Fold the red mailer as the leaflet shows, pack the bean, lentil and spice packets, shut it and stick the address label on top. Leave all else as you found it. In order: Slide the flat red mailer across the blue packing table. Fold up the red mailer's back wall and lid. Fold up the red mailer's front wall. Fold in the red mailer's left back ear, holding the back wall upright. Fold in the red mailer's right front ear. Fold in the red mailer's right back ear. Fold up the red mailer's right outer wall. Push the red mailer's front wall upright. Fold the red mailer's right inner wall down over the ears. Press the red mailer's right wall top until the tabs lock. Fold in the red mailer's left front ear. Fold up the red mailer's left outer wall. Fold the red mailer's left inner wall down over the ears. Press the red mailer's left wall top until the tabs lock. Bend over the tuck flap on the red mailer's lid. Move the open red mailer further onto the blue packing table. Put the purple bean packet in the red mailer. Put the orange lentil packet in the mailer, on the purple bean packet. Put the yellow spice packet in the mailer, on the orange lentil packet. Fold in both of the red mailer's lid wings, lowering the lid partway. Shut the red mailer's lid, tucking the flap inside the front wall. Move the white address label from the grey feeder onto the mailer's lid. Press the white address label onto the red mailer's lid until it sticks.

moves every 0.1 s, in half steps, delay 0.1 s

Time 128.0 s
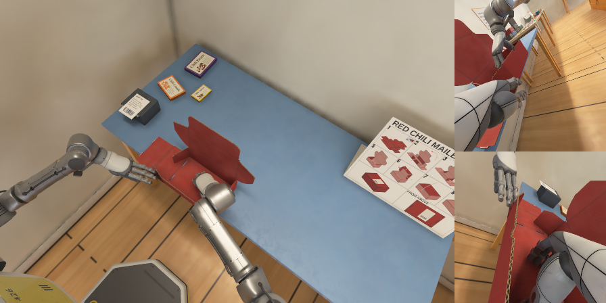C563 R487753332502600498450503586074t511506634i525596635m507596635r489597631e532693231 L412758353508600498403509523039t530396601i529345605m505335610r483344605e318723309

L545488540502514511500r498500500
Rm499510502 L552486525504516511500
Ri500507500 L556486516506518509500
L559488512506518509500m499499499
L554490505504514509500m498499499
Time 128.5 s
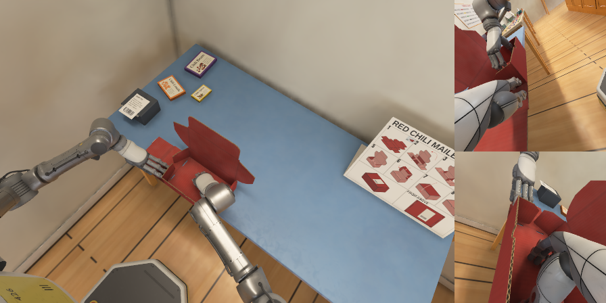C563 R487753332502600497450503586074t511506634i525596635m506596635r489597631e532693231 L425755361498600501408498539039t530396601i529345605m506336611r481344605e334719325

Ri501507500m500510502 L546492493503512507500m498498498
L540494486501510504500m500499500
Rm500511502 L536494483501508504500i501497497
L531496486502508502500
L523498488i502498497m500500499
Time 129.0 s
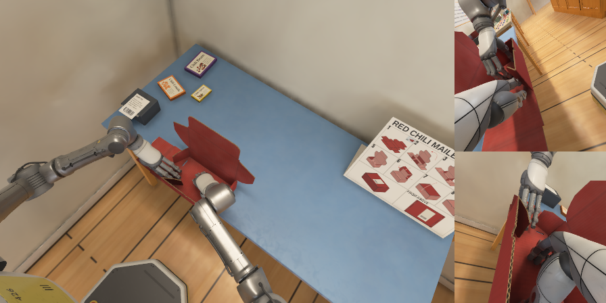C563 R487752332502600498450503586074t511506634i525596636m507596635r489597631e532693231 L436754358493600503412493547040t530396601i528345605m505334610r481344605e344718330

L519500490500506500500i502498498m500499499
L516500491500506500500i502499498m500501500
L496494499503498505500m500501501e506500499
Ri500506499m499511502 L467482510509490514500i502499498e489494504
L443476517509482516500i501500500
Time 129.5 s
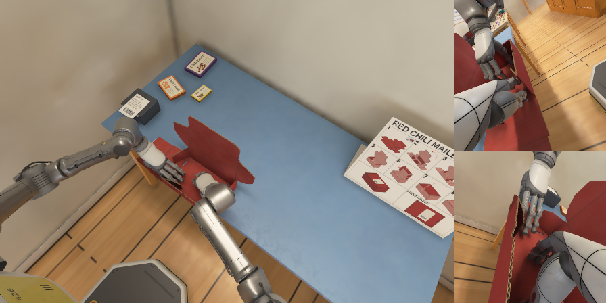C563 R487752332502600498450503586075t511506634i525597636m507596635r489597631e532693231 L436752357488599506412487546040t530396601i529344602m505334610r481344605e346718331

L433480519504476509500
Ri500498500 L431482518500472502500
Ri500495500 L431482516498472500500i500501502
Ri500495500m499513502 L442490506498474498500
Ri500496500 L456500487500474492500
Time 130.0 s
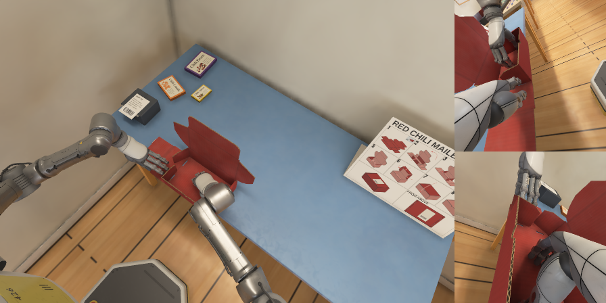C563 R487753332503600498450503586075t511506634i525599635m506595635r489597631e531694232 L418747361485599504404484523040t530396601i530344604m505334610r481344605e330717326

Ri500496501m500514502 L462506476500474488500e453526441
L465508474499474487500e457528434
Rm500515502 L465510474499474487500i500500499
Ri499495501 L467510473499474487500
Rm500515502 L465510472499474487500i499500500
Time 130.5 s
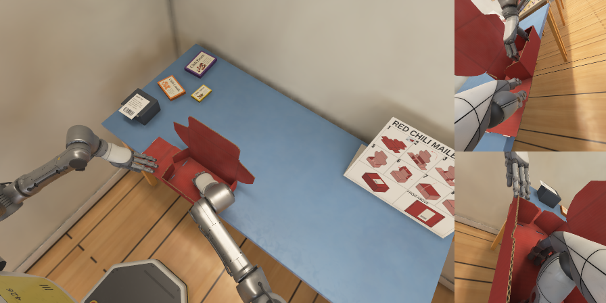C563 R487753332502600498450503586075t511506634i525599635m506595635r489597631e531694232 L409749354497600501400497498040t530396601i529345604m505334610r481344605e317723308

Rm500516502 L465510474500474488500
Ri499494500 L470518465501474486500
L483530454503474484500
Ri499493500m500517502 L491538447505472485500
L491540443505472485500e511530357
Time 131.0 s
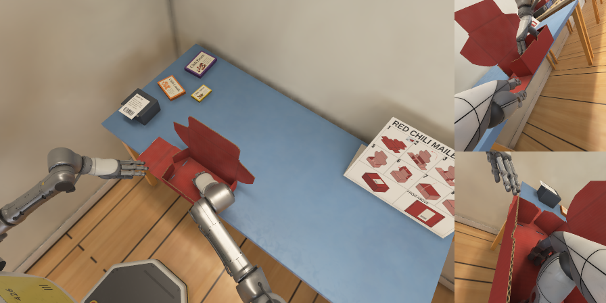C563 R487753332502600498450503587074t511506634i524597635m506595635r489597631e531694232 L403755343511599503405511472040t530396601i528345605m505334610r481344605e311730280

L492542441505472485500
Rm500518502 L491542443505472485500
L494530458504478491500
Ri500497500 L498514481503490496500
Rm500518501
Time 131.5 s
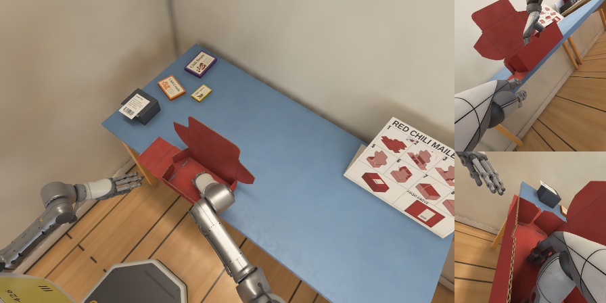C563 R487752332502600498450503587073t511506634i524593635m506596635r489597631e531694232 L401763331520597511414523454040t530396601i528345605m505334610r481344605e317732249

Ri501500500
R498524498
Ri501502500m500518501
hold
Ri501503500 L500502502
hold
Ri501504500
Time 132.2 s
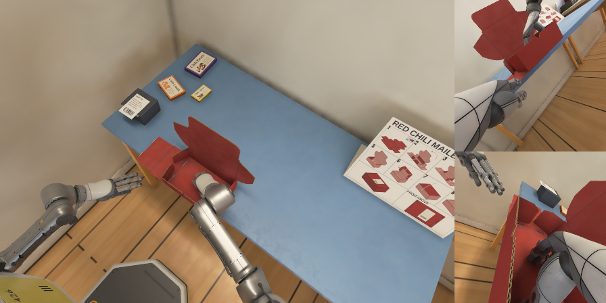C563 R487752332502600498450503587073t511506634i525593635m507596635r489597631e531694231 L401763332520597511414522454040t530396601i528345605m505334610r481344605e317732250

hold
Ri500504500
Ri500504500 L500506500500498500500
Ri500504500m499518501 L508528493500494500500
Ri500505500 L515550487500488498500e522504462
L518560483502486498500e511498466
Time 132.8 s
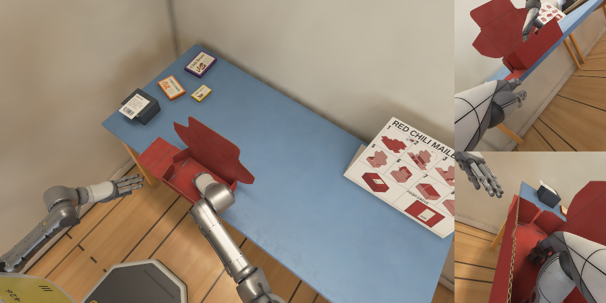C563 R487752332502600498450503587074t511506634i525595636m506597635r489597631e532694231 L403769330520597512416523450040t530396601i528345605m505334610r481344605e320733245

L519554488502488498500e506498481
L528534514500492498500e518510512
Ri500504500 L536512542e530522541
L540502555
Rm500515501 L534498552
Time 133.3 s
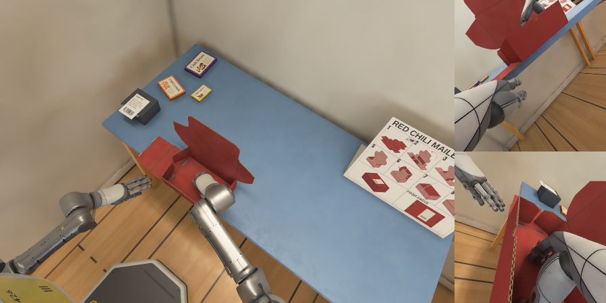C563 R487753332502600498450503586077t511506634i525598636m506600635r489597631e531694231 L411776336520597513420524445040t530396601i528345605m505334610r481344605e325736250

L520482533502502498500
Rm500513502 L503468513503504496500
Ri500501500 L497464504503506496500
Rm500512502 L496466507503508496500
Rm500511502 L497472514503514495500m500499499
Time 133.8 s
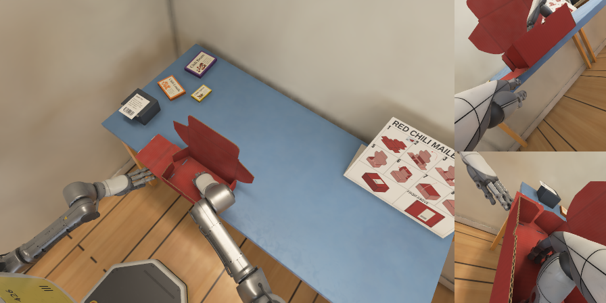C563 R487752332502600498450503586077t511506634i525598636m506600635r489597631e531694231 L413769341523596514418527449039t530396601i528345605m505336612r481344605e324737258

Ri500500499m500511502 L496478522501520494500
Rm500510502 L495478525501524494500
Rm500509502 L493480523501524494500m500496496
Ri500499500m501508502 Lm500496495
Rm501507503 L500490502m500494493
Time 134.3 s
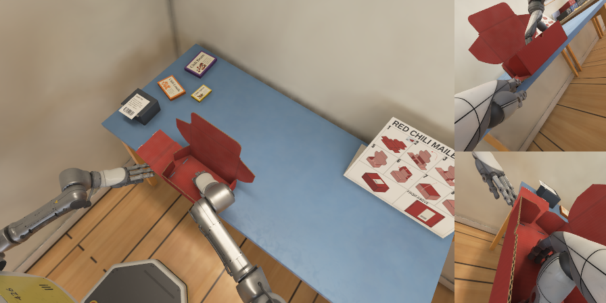C563 R487753333502600498450503587077t511506634i525598635m506600635r489597631e531694231 L412765346527596510411529465037t530396601i528345605m504341617r480345608e312731275

L502492498503502496500m501493492r501498498
Rm501505503 Lm501492491r501498497
Lm501491490r502498497
Rm502503502 L500496498503500496500m502490489
Rm502503502 L493504494502498498500m501487485r502496495
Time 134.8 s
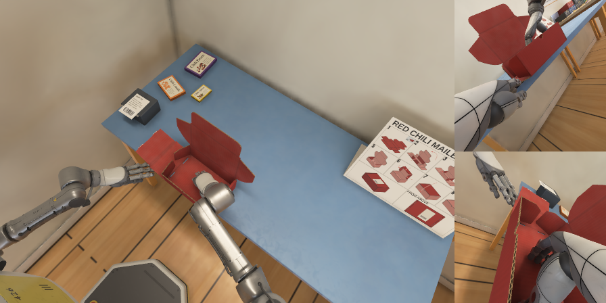C563 R487752333502600499450503587077t511506634i525597635m506600636r489597631e531694231 L412765345527596510411529465036t530396601i528345605m504341617r481346607e311731275

Rm502502502 L486512491502496500500m501486484
L482518490502494502500m501487484r500498498
Rm502500503 L476514489500496502500m501491488r499500501e496500471
Rm502499503 L462492476499502504500m500494491r499501502e470484477
Rm502498503 L452468474498508508500m500497495
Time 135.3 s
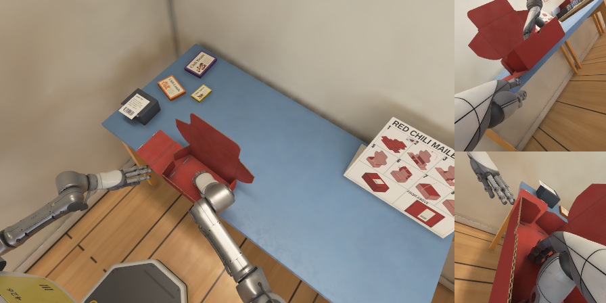C563 R487752333502600499450502587077t511506634i525597635m506601635r489597631e531694231 L406767342524597510411526463044t530396601i528345605m506327600r481343604e308729269

Rm502498502 L463444509496516511500m499504506
Rm502497502 L486436548493524515500m499508511
Rm503496502 L508458569495530513500m499507510
Rm503495502 L522484572498532510500m500504505e509456635
Rm502496502 L526492571499530506500m500502502e524462619
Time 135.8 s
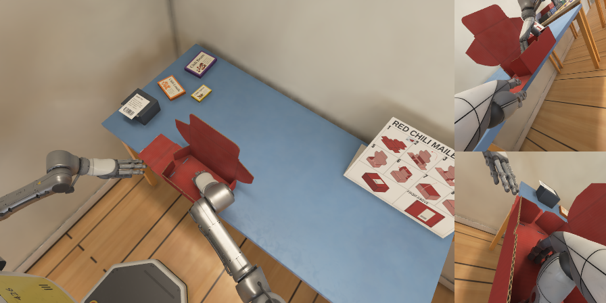C563 R487753333503600499450503587076t511506634i525597635m507599635r489597631e531694232 L403757353515599503403515483040t530396601i528345605m505333609r481343605e301717297

Rm502496502 L526494571499530506500e532462611
Rm502495502 L526494573499530506500e541464605
L530494570499530506500
Rm502494502 L538498561500530502500
Rm502494502 L547502551500528500500
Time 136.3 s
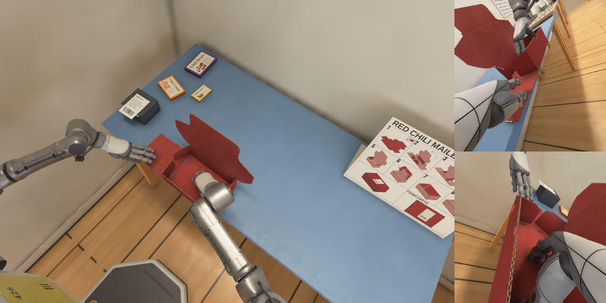C563 R487753333503600498450503587076t511506634i525597635m506599635r489597631e531694232 L410756371510599499401511512040t530396601i528345605m505335610r481343605e312708324

Rm502493503 L549506547500528500500
L551506548500528500500
L551508548500528500500
Rm502492502 L551506541502526500500
L546502522502522500500
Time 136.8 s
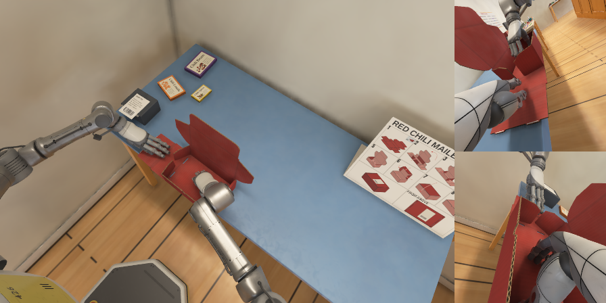C563 R487752333503600499450502587076t511506634i525597635m506599636r489597631e531694232 L424759384510599496408511537040t530396601i528345605m505335610r481343605e334705340

Rm502492502 L544500503502518500500
Rm502491502 L542500494502516500500
L547500489500516500500
L557498481500520500500
Rm502490501 L565498471500524500500
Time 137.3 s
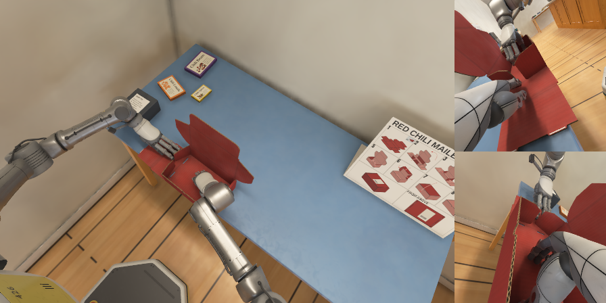C563 R487752333503600499451502587076t511506634i525597635m506598636r489597631e531694232 L436759383509599494416511553040t530396601i528345605m505335610r481343605e349704344

L564498468502522500500
Rm502490501 L553498472502514500500
L533498478500506500500
Ri500499501 L519498488
L512500492500500500500r498499498
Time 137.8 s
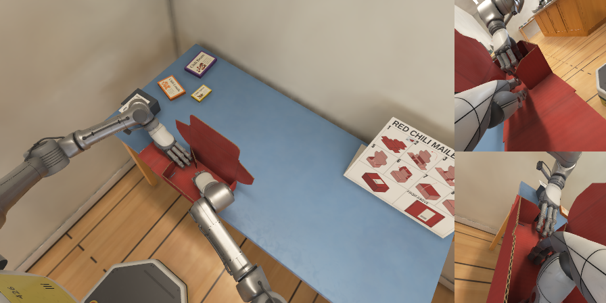C563 R487753333503600498450503587075t511506634i525597635m507596635r489597631e531694232 L448759377508599493423511563040t530396601i528345605m505335610r482344606e359704345

L509494496
L500472498
L492448500
Rm501494502 L488438500500496500500
L490436498500494500500
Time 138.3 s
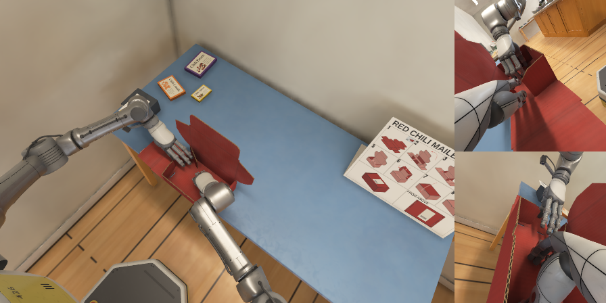C563 R487753333502600498450503587074t511506634i525597636m507595635r489597631e531694232 L448750377509599494422510562040t530396601i528345605m505335610r481344605e356702347

Rm500495502 L490436498500492502500r498500500
L484442497500490502500
L459460489501480504500r500499500
Ri501498500m500496502 L436476483502472509500r501500500
L425482478504468511500
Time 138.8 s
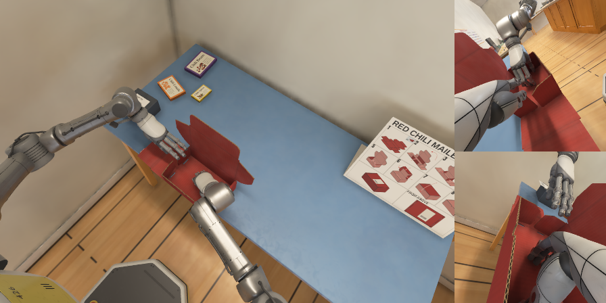C563 R487752333502600498450503587074t511506634i524597636m507595635r489597631e531694232 L439737375505600497413506550040t530396601i528345605m505335610r480343605e343699347

L425484478504466511500
Rm501497502 L427484479504466511500
L427490477504468509500
Rm501498502 L430512463502466500500
L433534447499466494500
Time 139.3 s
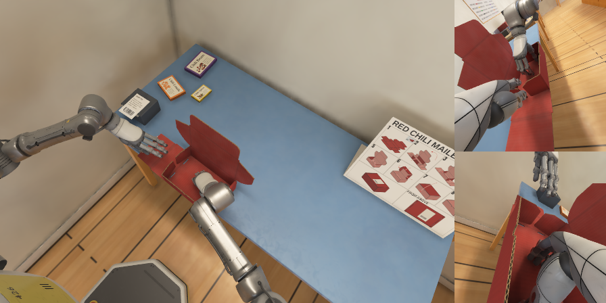C563 R487752333502600498450503587074t511506634i525596636m507595635r489597631e531694232 L418735368499600501402499519040t530396601i528345605m505335610r481344605e318699337

L435542439498466489500e414538404
Ri500499499m500499501 L435544439499466487500e421542391
L435546439499466487500e425540380
L441546441500466490500e440540375
Rm501499502 L463548443502470490500e466548379
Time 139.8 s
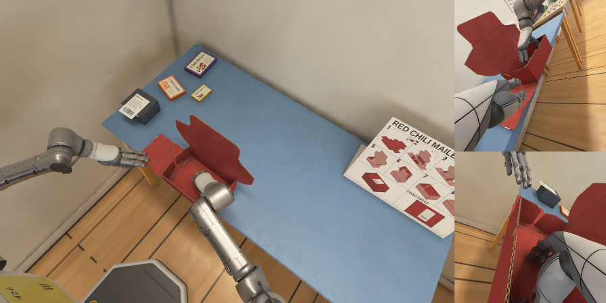C563 R487753333502600498450503587074t511506634i525597634m506596634r489597631e531694232 L401747352510599501401510486040t530396601i528345605m505335610r481344605e297709306

Ri500498501 L484550450502474490500e494554384
Rm501499503 L494552452502474490500e508556383
Rm501500503 L494552452504474491500
L492552449504474493500
L495546456504478493500
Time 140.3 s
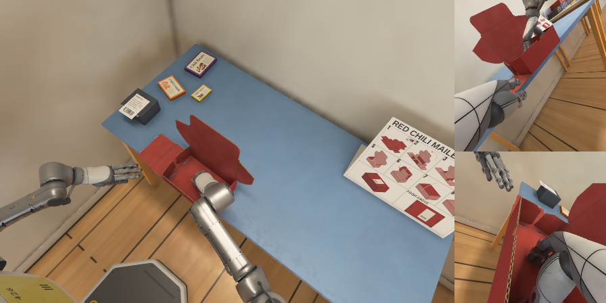C563 R487753333502600498450503587074t511506634i525597635m506596635r489597631e531694232 L398760339519598507409520463040t530396601i528345605m505335610r481344605e298722273

L497528473503486496500
hold
Ri500497501
hold
Rm501501503 L505504497500500500500
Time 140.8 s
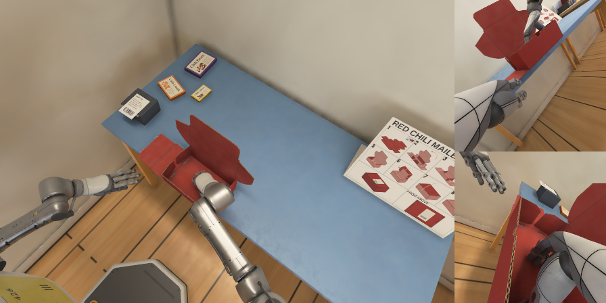C563 R487752333502600498450503587074t511506634i525596636m506596635r489597631e531694232 L398763336520598510412522457040t530396601i528345605m505335610r481344605e301724264

Rm501501502 L519524496500494498500
L532544494500488498500
Rm501502502 L539552492502486498500
Ri500498500 L538546496502488498500
L536526514
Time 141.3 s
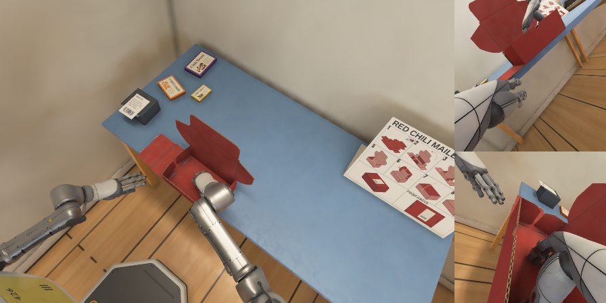C563 R487752333502600498450503587074t511506634i525596636m506596635r489597631e531694232 L405774335520597512417524450040t530396601i528345605m505335610r481344605e313732256

L532508531
L531500539
Ri499498500m501502502 L529496537e532516531
L517486524502502498500
Ri499498500 L506474509503504496500
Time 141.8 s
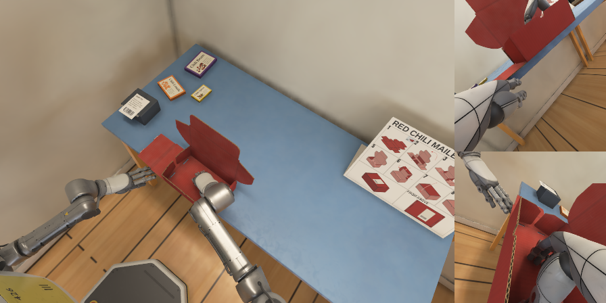C563 R487752333502600498450503587074t511506634i525596636m506596635r489597631e531694232 L413774344521597513417524450040t530396601i528345605m505335610r481344605e321736264

Ri499498500 L499468506503504495500
Ri499498500 L498470508503506495500
Ri499498500m501503502 L499476516503514496500
Ri499498500 L499478522501522494500
L497480524501524494500
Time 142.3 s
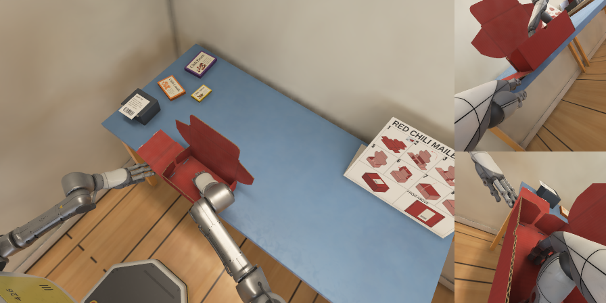C563 R487753333502600498450503587075t511506634i525597635m506596635r489597631e531694232 L413767347526596512413529460039t530396601i528345605m505337612r481344605e313732275

Ri500498500m502503502 L497480526501526494500
L500482529501530494500i500499498m500497497
L502480531502534492500i500499498
L499480533500534492500i500499498m499497497
Ri500498500 L499480533500530492500i500497497
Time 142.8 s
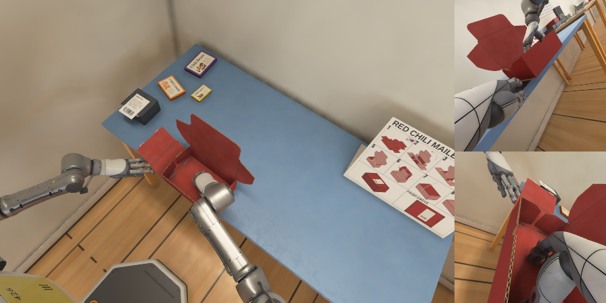C563 R487753333502600498450503587074t511506634i525596635m507596635r489597631e531694232 L413762354533594505407534487038t530396601i529348607m504334610r481344605e301715302

L500486520499518494500i500497497
L501492506i499497496m500498498
Rm501504502 Li499496495m501501500
Li499495495m501499499
Ri499498500m501504502 Li500497496m501501501
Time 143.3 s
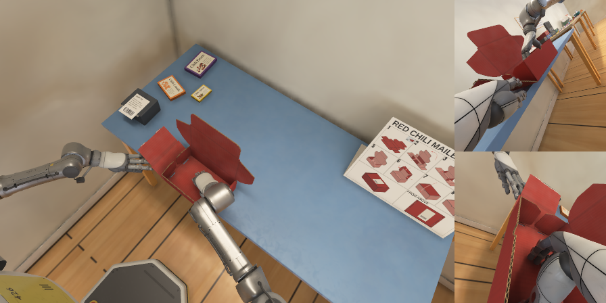C563 R487753333502600498450503587075t511506634i525597635m507596635r489597631e531694232 L413761357536593503407536494040t530396601i529346606m505333609r481344605e299709309

Li500496495m500501501
L502498500500502500500i500496495
L505490507500512498500i500496496
L508480518499524496500i500496496e513468556
L509476524499532496500i501497496
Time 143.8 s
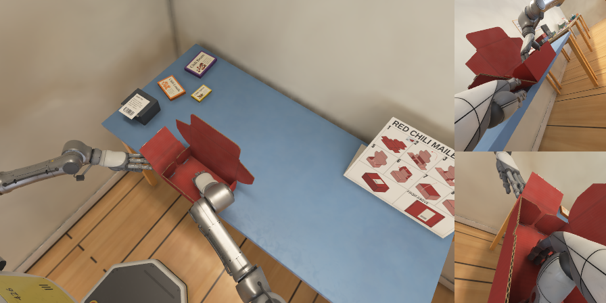C563 R487753333502600498450503587075t511506634i525597635m506596635r489597631e531694232 L413759359537593499407537502040t530396601i528344604m505334610r481344605e300705315

Rm501504503 L511474525499532496500
L516470522499530496500i502500500
Ri500498501m501505503 L519466516498530498500i501501501
L521466515498530500500
L523464515500528502500i500498496
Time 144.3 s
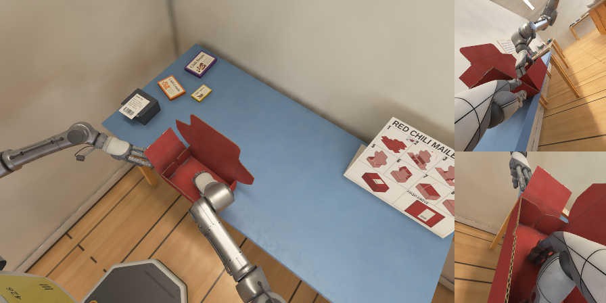C563 R487752333503600498450503587074t511506634i525596635m507596635r489597631e531694232 L417751364537592488413539529038t530396601i529346606m504336612r481344605e309701328

L537450508501530504500i500499498
L549436500501534506500m501497497
Rm501506502 L537454498501524506500i500501501
Ri500499500 Lm501497497
L500498498
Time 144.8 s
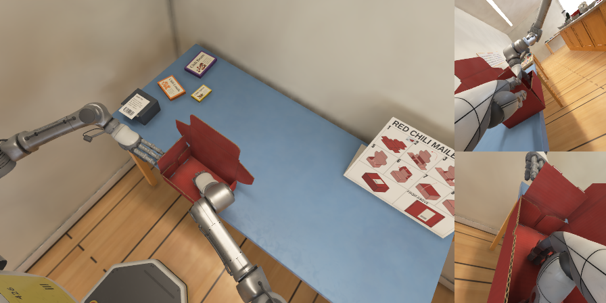C563 R487753333502600498450503587074t511506634i525596636m507596635r489597631e531694232 L425741365531593482419536547040t530396601i529345604m505334610r481344605e321697339

hold
Lm501500499
Lm501500500
L502500498m500500499
L505500497
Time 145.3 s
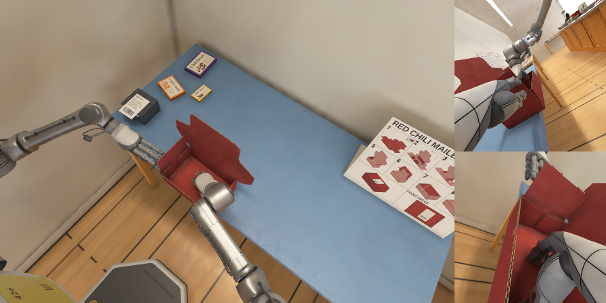C563 R487753333502600498450503587075t511506634i525597635m507597635r489597631e531694231 L425741365531593482419536547040t530396601i529345604m505333609r481344605e321697339

hold
Lm500501500
hold
Lm499501501
Lt500501502i500501502m499501502
Lt495519518i499509511m500506508r501502502
Lt488554534i498519519m501522518r503511511
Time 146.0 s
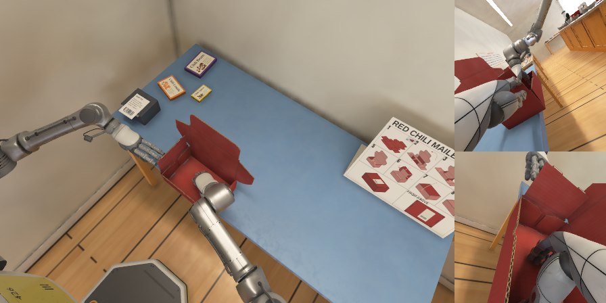C563 R487753333502600498450503587075t511506634i525596635m507597635r489597631e531694232 L425741365531593482419536547041t530397603i529346605m505334609r481344605e321698339

Rm500506502 Lt482590532i496536526m502536522r506526520
Lt484591516i497528518m502538517r506534521
Li498523512m501525509r505524513
Lt495534495m500517504r502519507
Lm500514501
